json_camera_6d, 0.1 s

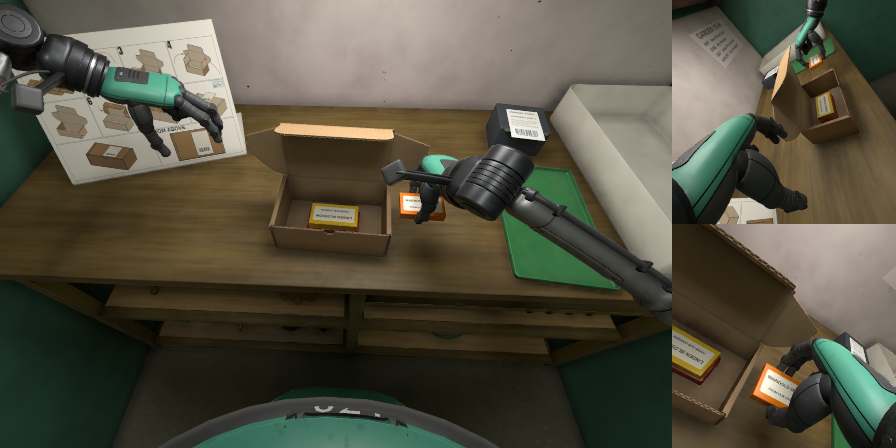R 150 -40 541, -7 49 87, 11 -86 50, 45, tips 15 13 124, 24 73 125, 7 74 125, -10 42 56, -22 41 51. L -253 -144 517, 17 52 83, -95 31 0, 80, tips 15 1 125, 24 -94 126, 6 -94 126, -10 -40 66, -21 -39 59. Base. Head 3 50. Camera 540, 0 -58 -82
{"right": {"position": [0.150, -0.040, 0.541], "rotation": [-0.991, -0.131, -0.010, 0.108, -0.862, 0.496], "gripper": 0.045, "thumb": [0.015, 0.013, 0.124], "index": [0.024, 0.073, 0.125], "middle": [0.007, 0.074, 0.125], "ring": [-0.010, 0.042, 0.056], "little": [-0.022, 0.041, 0.051]}, "left": {"position": [-0.253, -0.144, 0.517], "rotation": [0.258, 0.794, -0.551, -0.950, 0.311, 0.002], "gripper": 0.080, "thumb": [0.015, 0.001, 0.125], "index": [0.024, -0.094, 0.126], "middle": [0.006, -0.094, 0.126], "ring": [-0.010, -0.040, 0.066], "little": [-0.021, -0.039, 0.059]}, "base": [0.000, 0.000, 0.000], "head": [0.056, 0.879]}

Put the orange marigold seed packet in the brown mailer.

{"right": {"position": [0.079, -0.048, 0.548], "rotation": [-0.992, -0.127, -0.021, 0.100, -0.864, 0.494], "gripper": 0.030, "thumb": [0.016, 0.026, 0.123], "index": [0.023, 0.068, 0.124], "middle": [0.006, 0.068, 0.124], "ring": [-0.011, 0.042, 0.056], "little": [-0.021, 0.041, 0.051]}, "left": {"position": [-0.254, -0.143, 0.518], "rotation": [0.258, 0.793, -0.551, -0.950, 0.312, 0.003], "gripper": 0.080, "thumb": [0.015, 0.001, 0.125], "index": [0.024, -0.094, 0.125], "middle": [0.006, -0.094, 0.126], "ring": [-0.010, -0.040, 0.066], "little": [-0.021, -0.039, 0.059]}, "base": [0.000, 0.000, 0.000], "head": [0.056, 0.879]}
